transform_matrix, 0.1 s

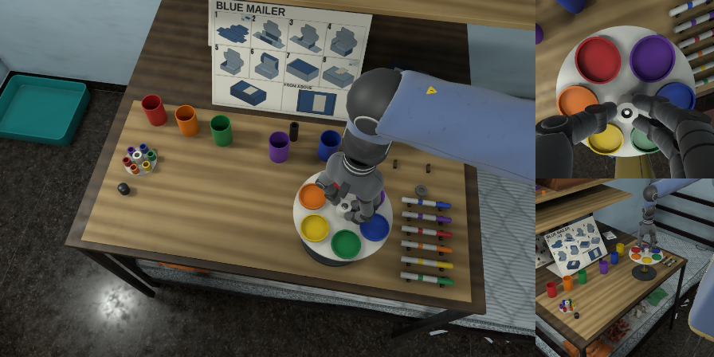R 608 -360 986, -2 -1 -100, -57 -82 2, 18, tips 0 -21 176, 15 18 177, -15 20 178. Base. Camera 268 -207 1797, 44 1 -90, 0 -100 -1
matrix: 0.821 -0.571 -0.021 0.608 -0.571 -0.821 -0.008 -0.360 -0.013 0.018 -1.000 0.986; gripper: 0.018; thumb: 0.000 -0.021 0.176; index: 0.015 0.018 0.177; middle: -0.015 0.020 0.178
base: 0.000 0.000 0.000

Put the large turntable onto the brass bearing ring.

matrix: 0.819 -0.571 -0.063 0.608 -0.570 -0.821 0.031 -0.361 -0.070 0.010 -0.998 0.957; gripper: 0.003; thumb: 0.000 -0.008 0.172; index: 0.015 0.010 0.174; middle: -0.015 0.008 0.174
